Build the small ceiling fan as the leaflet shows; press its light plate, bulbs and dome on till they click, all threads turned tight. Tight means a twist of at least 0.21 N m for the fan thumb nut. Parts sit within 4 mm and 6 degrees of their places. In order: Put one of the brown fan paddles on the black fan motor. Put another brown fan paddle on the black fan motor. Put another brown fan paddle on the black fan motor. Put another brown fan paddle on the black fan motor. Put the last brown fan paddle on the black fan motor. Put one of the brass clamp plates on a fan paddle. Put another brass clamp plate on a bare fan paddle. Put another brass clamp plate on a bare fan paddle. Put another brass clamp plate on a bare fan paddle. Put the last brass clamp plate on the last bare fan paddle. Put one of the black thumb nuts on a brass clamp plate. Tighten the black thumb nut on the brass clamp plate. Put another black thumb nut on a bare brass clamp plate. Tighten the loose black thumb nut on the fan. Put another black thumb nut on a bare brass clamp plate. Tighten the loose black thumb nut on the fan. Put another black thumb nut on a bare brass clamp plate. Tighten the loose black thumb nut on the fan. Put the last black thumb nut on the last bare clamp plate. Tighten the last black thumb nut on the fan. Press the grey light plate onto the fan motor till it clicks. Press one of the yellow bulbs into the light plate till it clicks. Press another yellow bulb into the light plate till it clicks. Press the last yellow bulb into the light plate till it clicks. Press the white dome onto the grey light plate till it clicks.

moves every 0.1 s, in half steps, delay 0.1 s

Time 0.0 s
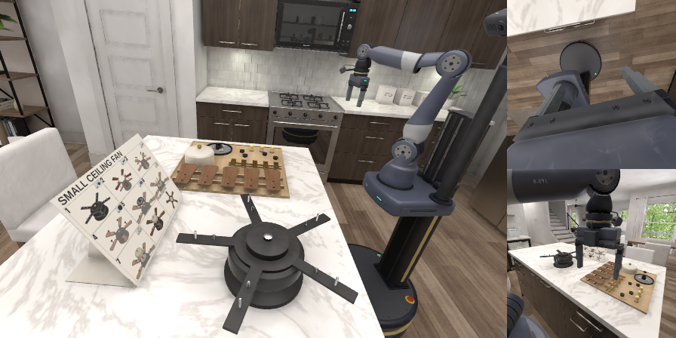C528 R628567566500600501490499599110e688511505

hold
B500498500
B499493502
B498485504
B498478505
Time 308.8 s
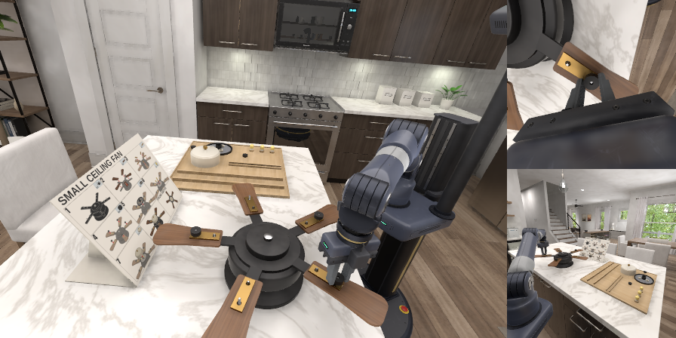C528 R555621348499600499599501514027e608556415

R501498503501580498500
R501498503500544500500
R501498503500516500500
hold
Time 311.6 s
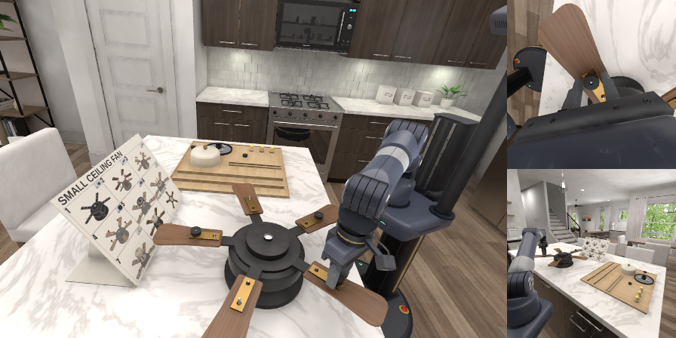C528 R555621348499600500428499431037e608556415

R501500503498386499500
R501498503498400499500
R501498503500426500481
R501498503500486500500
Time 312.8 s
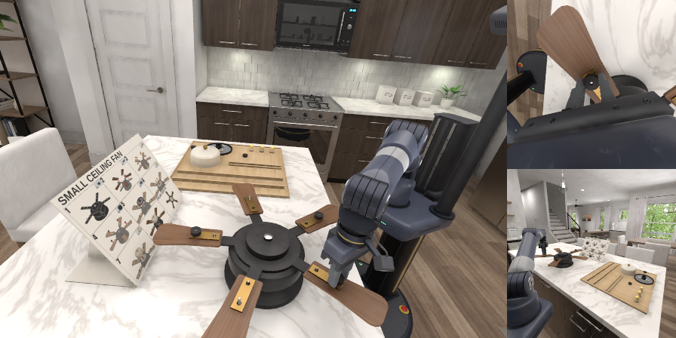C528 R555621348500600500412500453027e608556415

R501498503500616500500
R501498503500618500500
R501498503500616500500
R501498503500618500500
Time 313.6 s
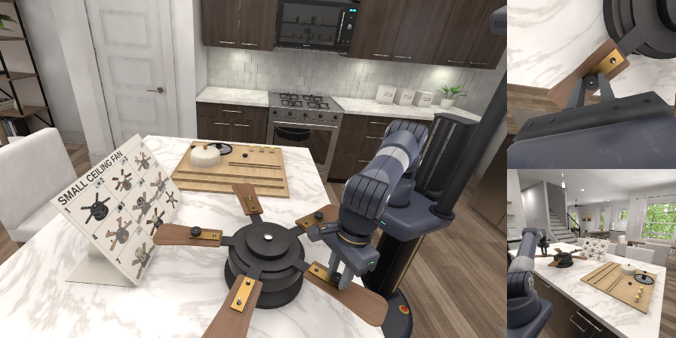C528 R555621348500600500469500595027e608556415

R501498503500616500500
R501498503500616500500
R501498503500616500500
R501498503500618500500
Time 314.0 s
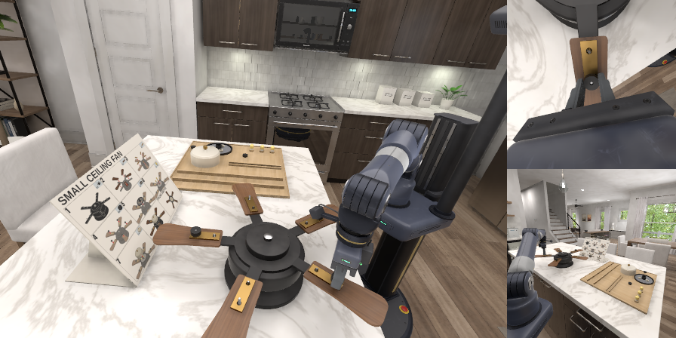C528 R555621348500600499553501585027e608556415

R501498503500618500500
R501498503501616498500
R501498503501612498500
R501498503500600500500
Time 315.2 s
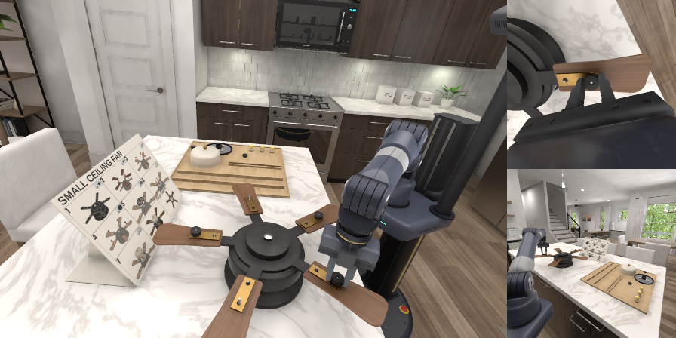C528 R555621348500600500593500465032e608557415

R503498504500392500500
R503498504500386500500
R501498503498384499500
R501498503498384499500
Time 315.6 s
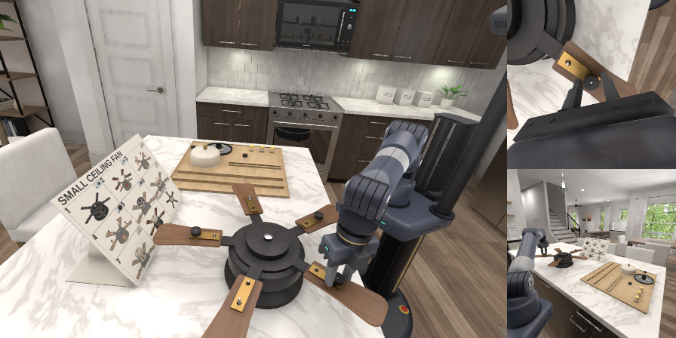C528 R555621348500600500592500539037e608557415

R500498504500382500500
R501496503499384502500
R501498503498382499500
R503498504498384499500
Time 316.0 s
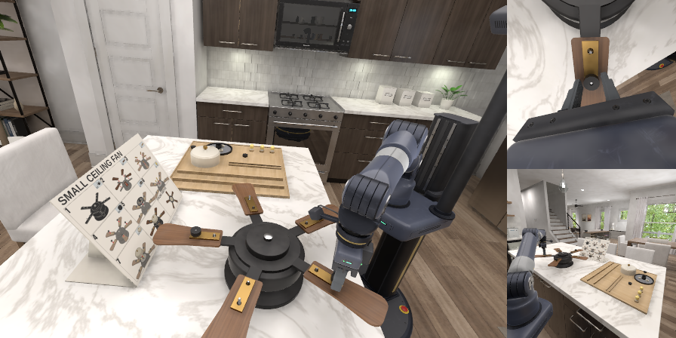C528 R555621348499600500529500596037e608556415

R501498503500384500500
R501496503500384500500
R501498503500384500500
R501498503500382500500
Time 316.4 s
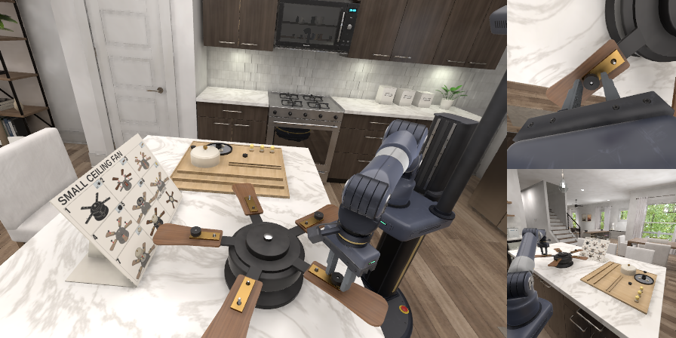C528 R555621348500600500445500584037e608557415

R501498503500382500500
R501498503498384499500
R501498503498384499500
R503498504499384502500
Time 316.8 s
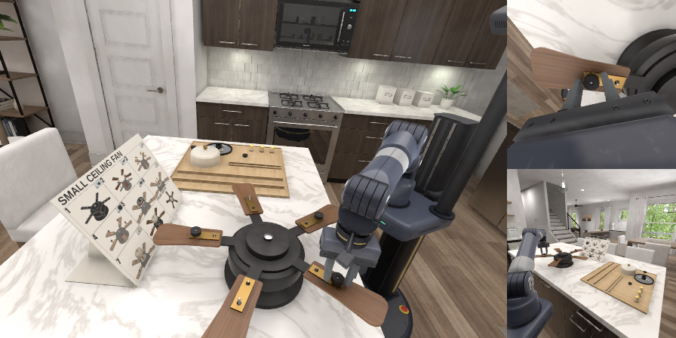C528 R555621348500600500401500511037e608557415

R503498504499384502500
R501496503500382500500
R499498502500384500500
R501500503500382500500
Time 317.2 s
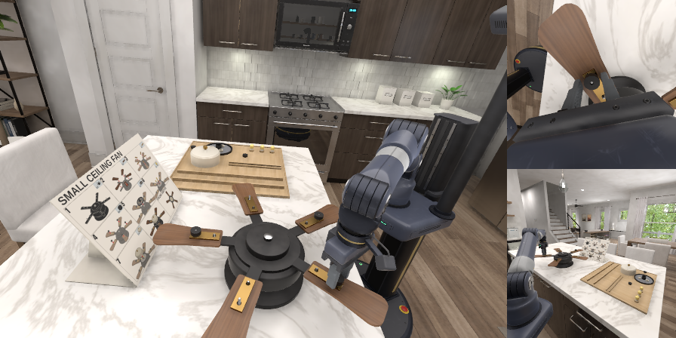C528 R555621348500600500427500431037e608556415

R503498504498386499500
R503496504498402499500
R501498503500426500481
R501498503500484500500
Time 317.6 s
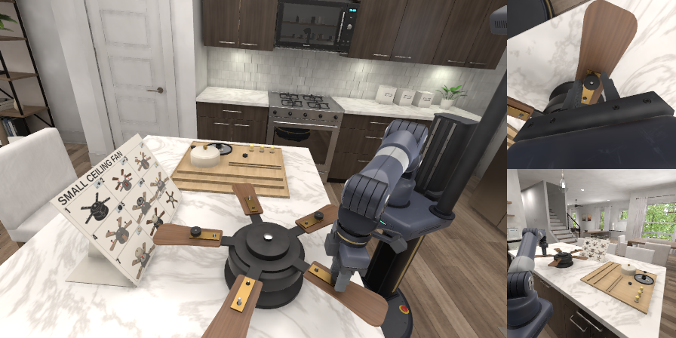C528 R555621348500600500501500400037e608556415

R501498503500548500500
R501498503499590502500
R501498503499608502500
R501498503500614500500
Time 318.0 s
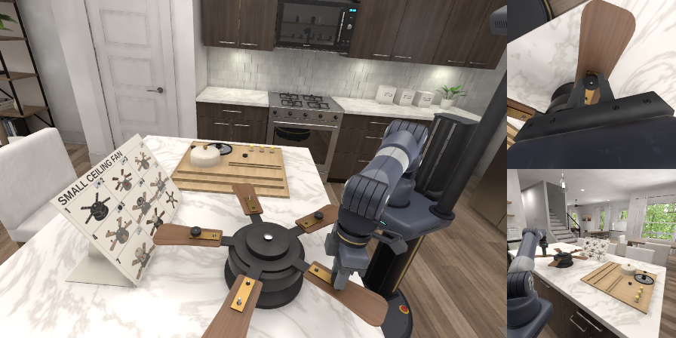C528 R555621348500600500479500402026e608556415

R501498503500616500490
R501498503500616500500
R501498503500618500500
R501498503500616500500
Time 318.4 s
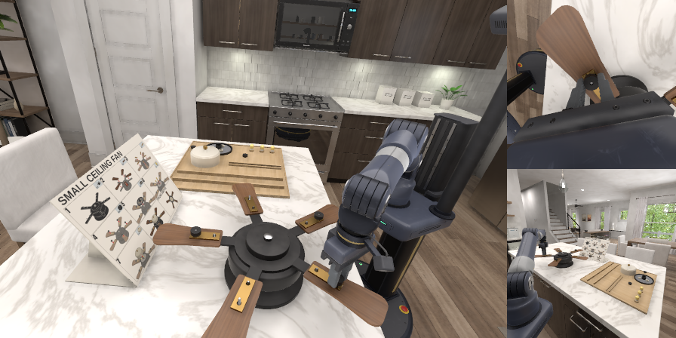C528 R555621348500600499412499453026e608556415

R501498503501616498500
R501498503501618498500
R501498503501618498500
R501498503500616500500
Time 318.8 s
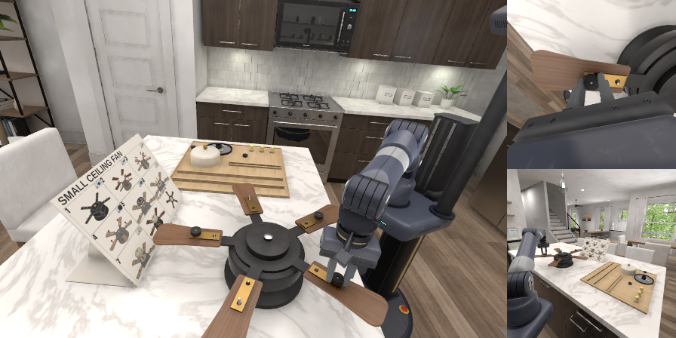C528 R555621348499600499407500537026e608556415

R501498503500618500500
R501498503500618500500
R501498503500616500500
R501498503500616500500
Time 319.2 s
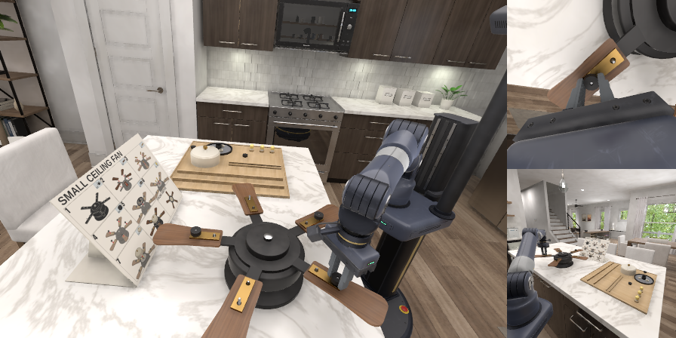C528 R555621348499600500469500595026e608556415

R501498503500616500500
R501498503500616500500
R501498503500618500500
R501498503500618500500
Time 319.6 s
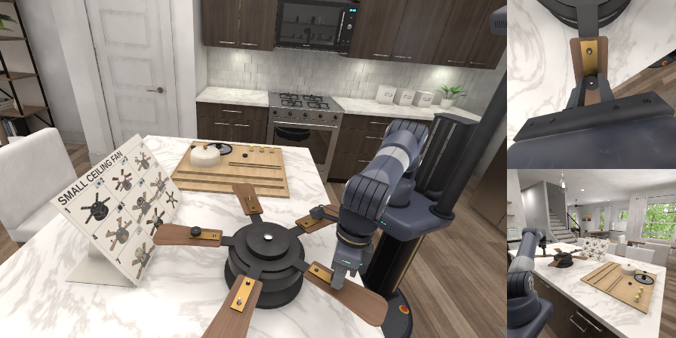C528 R555621348499600500553501585026e608556415

R501498503500616500500
R501498503500616500500
R501498503500614500500
R501498503500600500500
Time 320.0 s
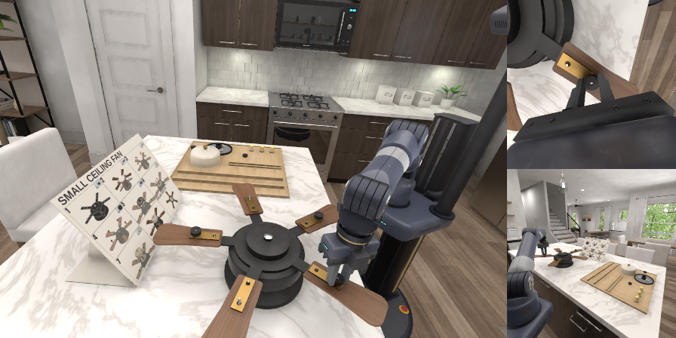C528 R555621348499600500599501514026e608556415

R501498503500578500500
R501498503500546500500
hold
hold
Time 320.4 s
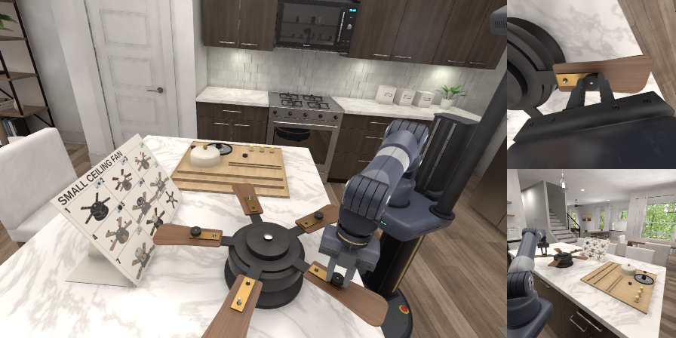C528 R555621348499600500590500457026e608556415

hold
R501498503500468500511
R501498503500434500500
R501498503500408500500
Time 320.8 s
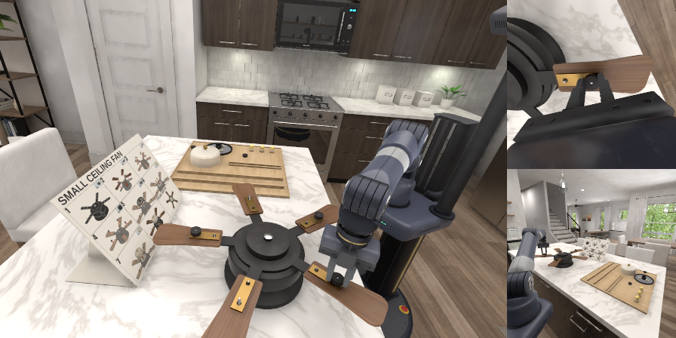C528 R555621348499600500594501465027e608556415

R503498504500392500500
R503498504500384500500
R501496503498382499500
R501496503498384499500
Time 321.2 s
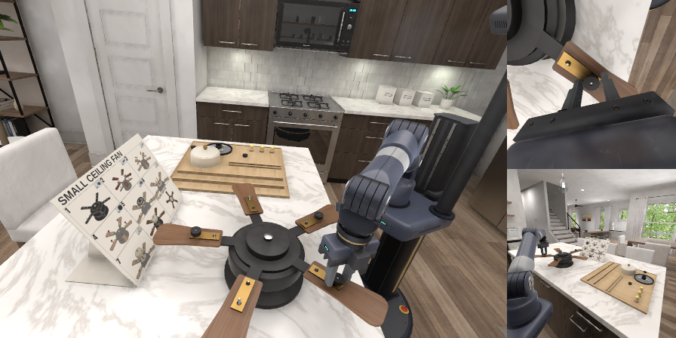C528 R555621348499600500592501539037e609556415

R501498503500386500500
R501498503500384500500
R501498503500382500500
R501498503500382500500
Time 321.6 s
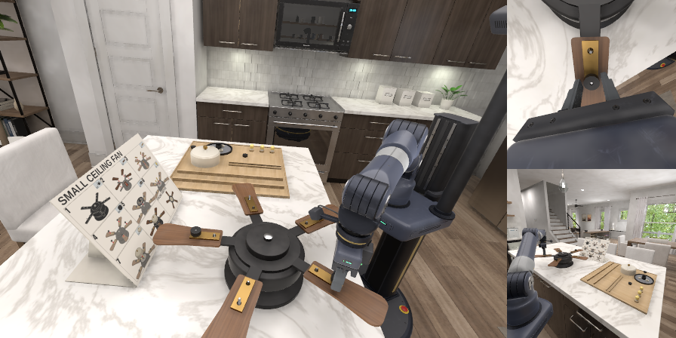C528 R555621348500600500530500595037e608556415

R503498504500384500500
R503498504500382500500
R501498503500384500500
R501498503500384500500
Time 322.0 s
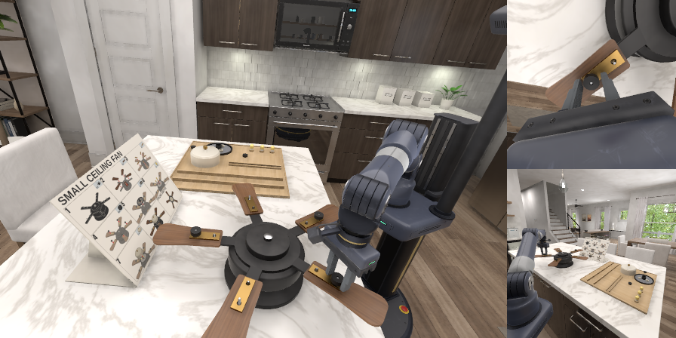C528 R555621348500600500445500584037e608556415

R501498503500384500500
R501498503498382499500
R501498503498384499500
R501498503500384500500
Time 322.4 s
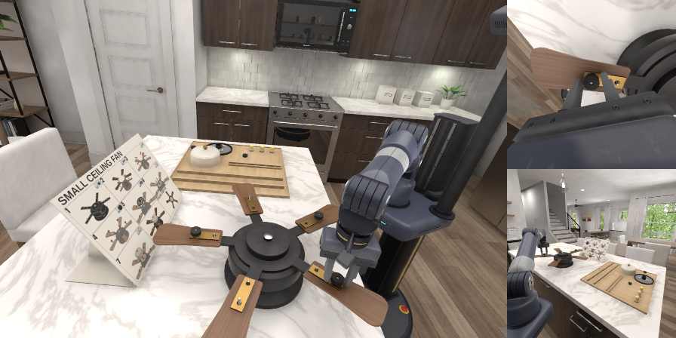C528 R555621348500600500401500511037e608557415

R503498504500382500500
R503498504500382500500
R501498503497386501500
R501498503497384501500
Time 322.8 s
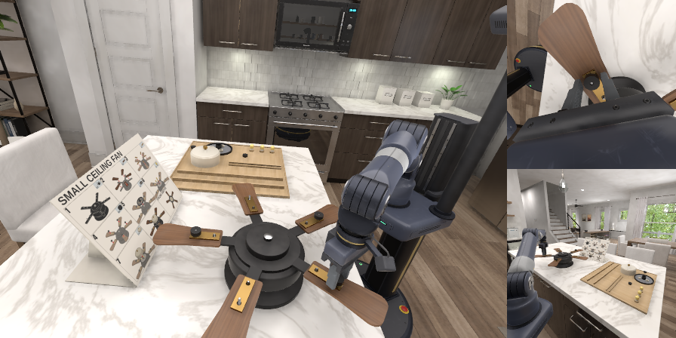C528 R555621348500600500428500431037e608557415

R501498503500386500500
R501498503500400500500
R501498503500426500481
R501496503500486500500
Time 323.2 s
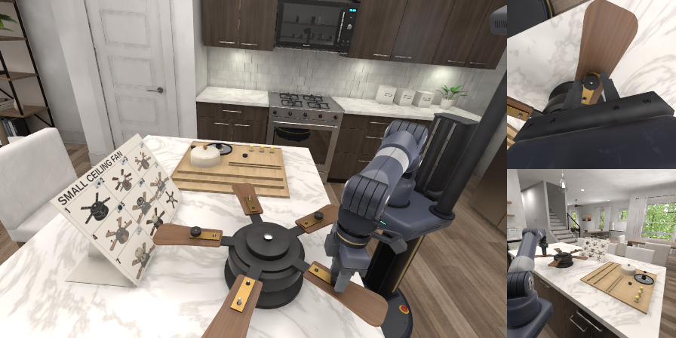C528 R555622348500600500502500400037e608557415

R501498503500544500500
R501498503500584500500
R501498503500602500500
R501498503500610500500
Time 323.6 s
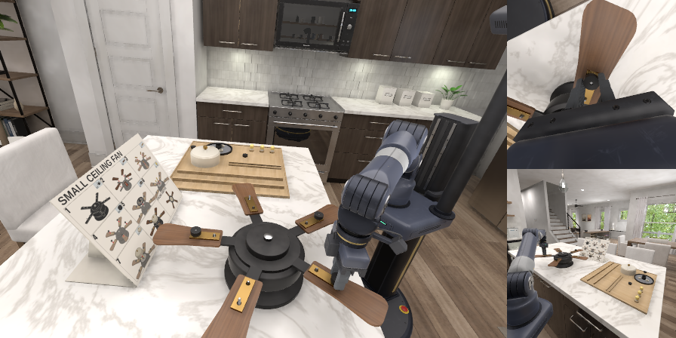C528 R555621348500600500482500402027e608557415

R501498503500612500500
R501498503502612501500
R501498503502612501500
R501498503500612500500
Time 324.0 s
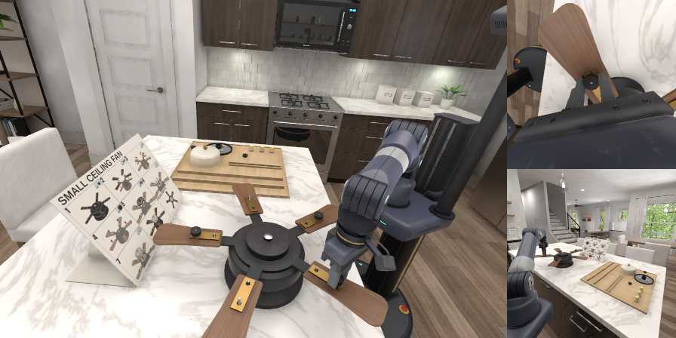C528 R555621348500600500415500447027e608557415

R501498503500610500500
R501498503500610500500
R501498503500612500500
R501498503500612500500
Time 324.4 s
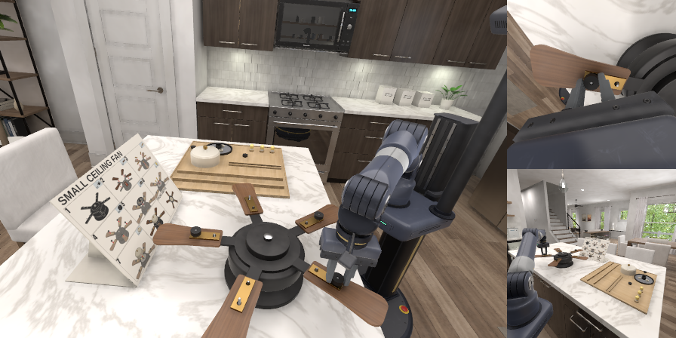C528 R555621348500600500404500527027e608557415

R501498503500610500500
R501498503500610500500
R501498503500608500500
R501498503500596500500
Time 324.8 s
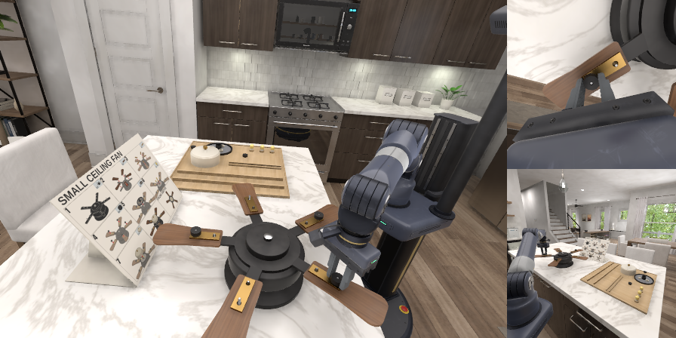C528 R555621348500600499455500589027e608556415

R501498503502576501500
R501498503502544501500
hold
R501498503500502500500
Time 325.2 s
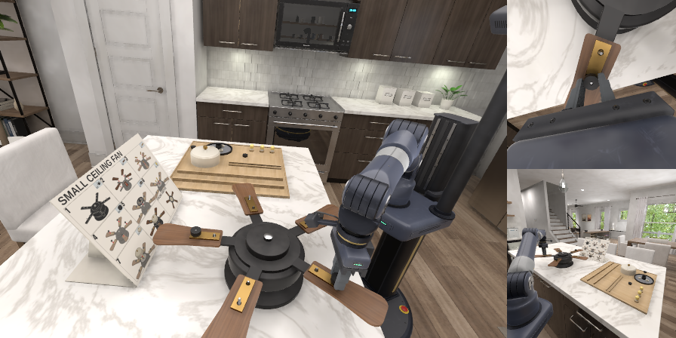C528 R555621348499600500509501600027e608556415

hold
R501498503500504500500
R501498503500530500500
R501498503500558500500
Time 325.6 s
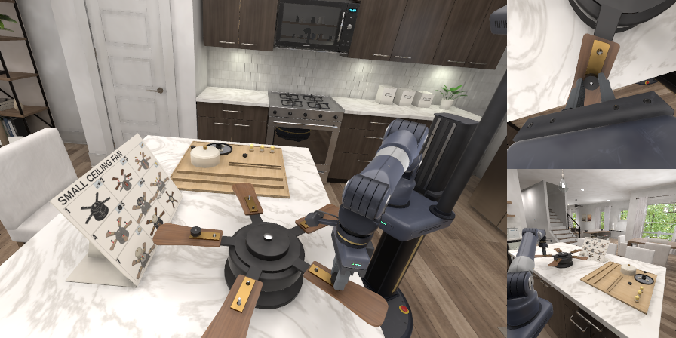C528 R555621348499600500514501599027e608556415

R501498503500572500500
R501498503500570500500
R501498503500546500500
hold
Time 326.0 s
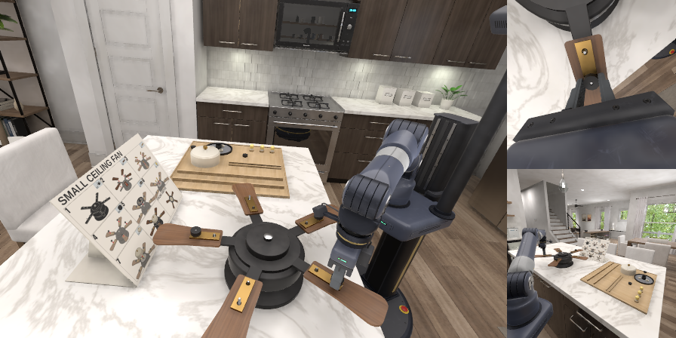C528 R555621348499600500559501581027e608556415

hold
hold
R501498503500502500511
hold
hold
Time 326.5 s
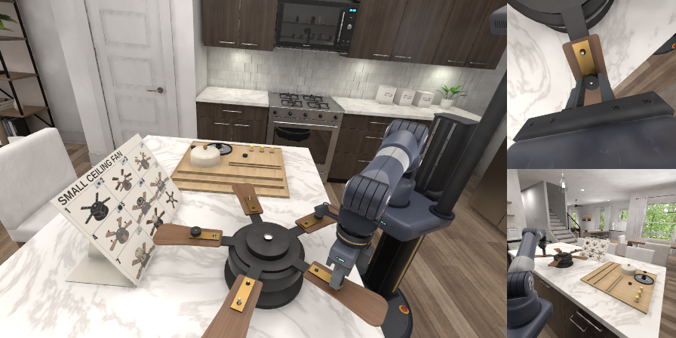C528 R555621348499600500561501579031e608556415

hold
R502486505
R500468504
R497456519500498500508
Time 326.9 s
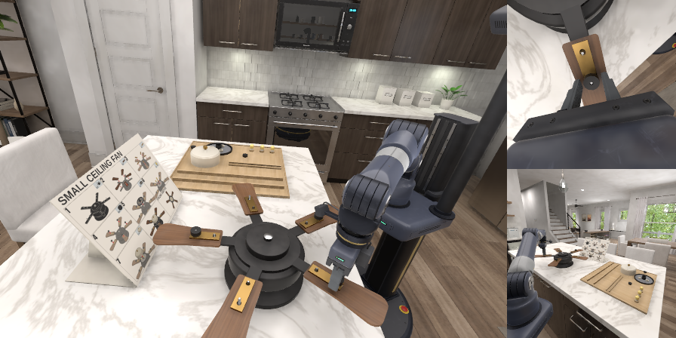C528 R555621348500600500561500579038e608556415

R489454549
R479462584499496502500
R470482613501494503500
R467496630501494503500
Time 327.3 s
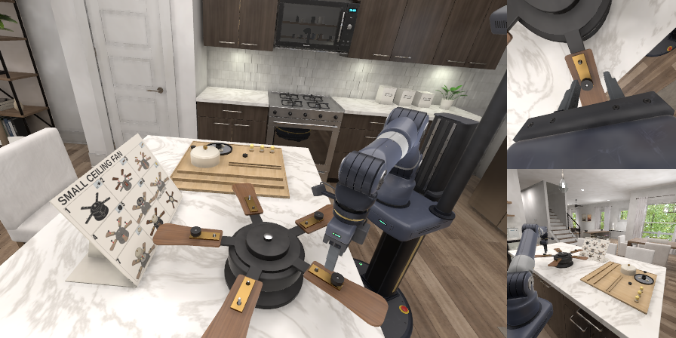C528 R553612358499600500560501580046e609547422

R465504634501494503500
R466506632501494503500
R466508632503494504500
R465506634503494504500
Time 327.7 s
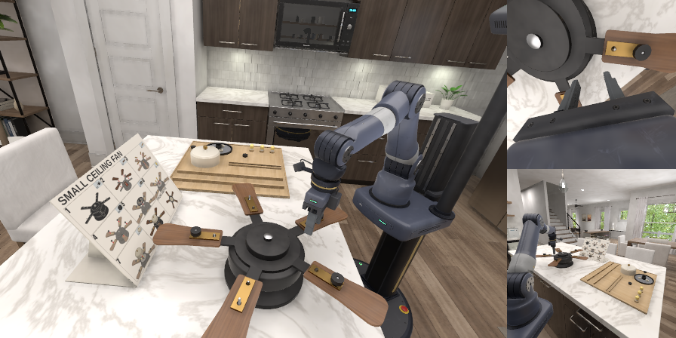C528 R545613386497600500556502583046e611533439

R464508631501494503500
R463512633501494503500
R464514631503494504500
R465516629503494504500
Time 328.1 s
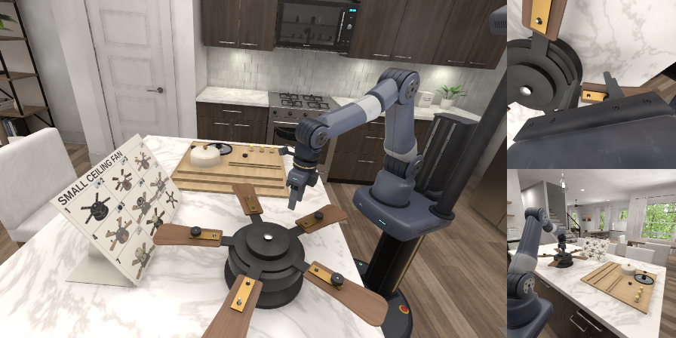C528 R538615415495600500552502585046e612527452

R466518628501494503500
R465522629501494503500
R465524629504494502500
R464524628504494502500
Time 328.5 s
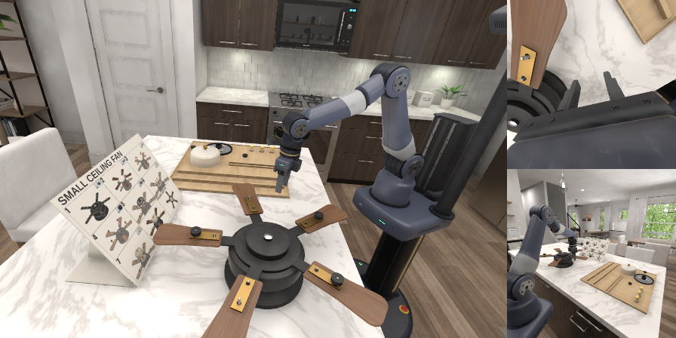C528 R531619443492600501548503588046e610525464

R464524628503494504500
R465524629503494504500
R466524628503494504500
R464524628503494504500
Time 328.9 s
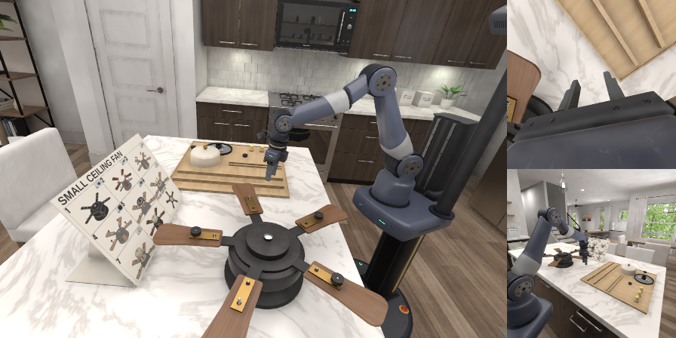C528 R523625471491600502544502590046e604527474

R464524628503494504500
R464524628503494504500
R465524627503494504500
R465526629503494504500
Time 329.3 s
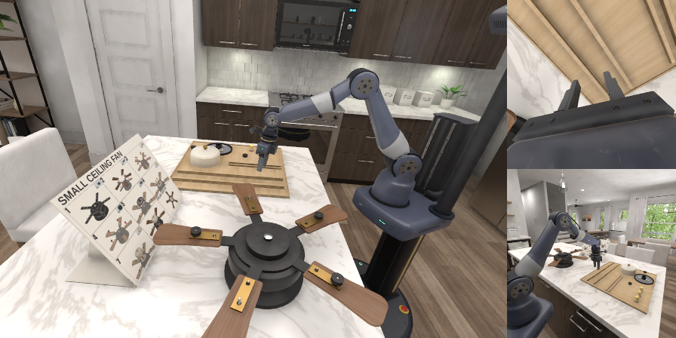C528 R516630499489599503539502592046e598533486

R464524628503494504500
R465524627503494504500
R465524627503494504500
R465524627503494504500
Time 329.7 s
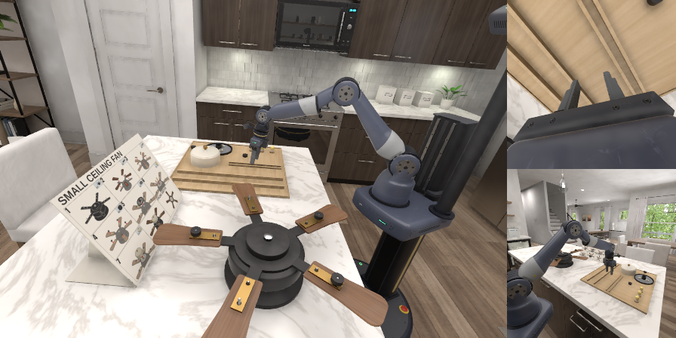C528 R509636528486599504535501594046e590544500

R465522622503494504500
R469522615501494503500
R474518597501496503500
R480514574503498504500
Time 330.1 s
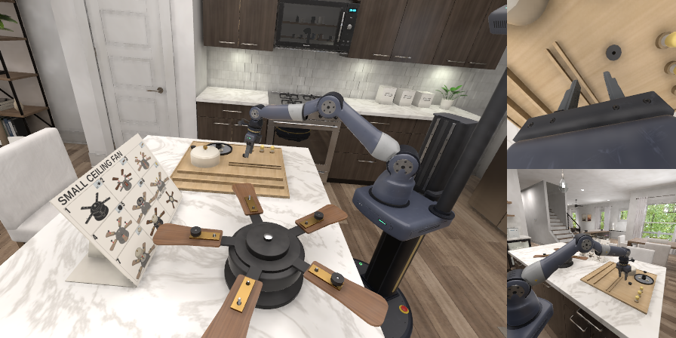C528 R502641555485599504530501595046e584562514

R484510550503498504500
R490506531
hold
hold
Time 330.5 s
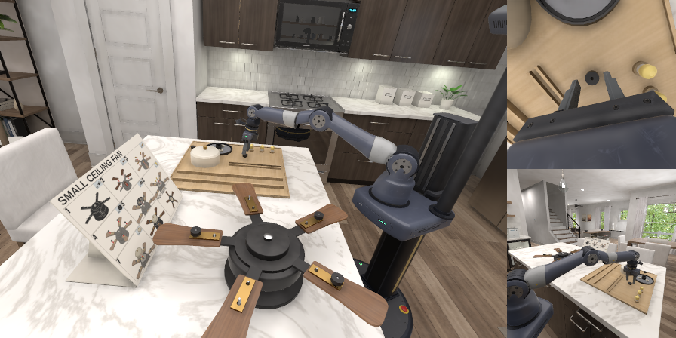C528 R499645567483599504529501596046e581578521

hold
hold
hold
hold
R503498495
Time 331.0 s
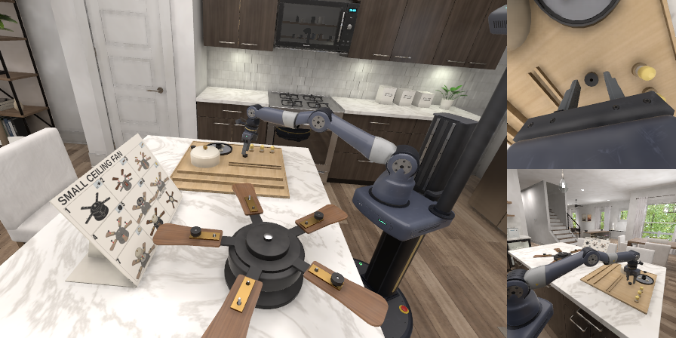C528 R498645567483598504529501596046e581578521

hold
hold
R503498499
hold
